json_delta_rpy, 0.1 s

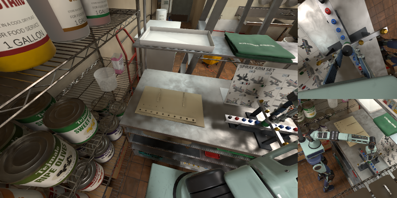R 487 -457 157, 0 0 -100, -97 23 0, 38. Base. Camera -4 154 679, 65 16 -75, 24 -97 0

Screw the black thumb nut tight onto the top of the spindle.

{"arm": {"position": {"x": -0.3, "y": -0.1, "z": -0.1}, "rotation": {"roll": 0.1, "pitch": 0.0, "yaw": -11.8}, "grip": 0.00}}
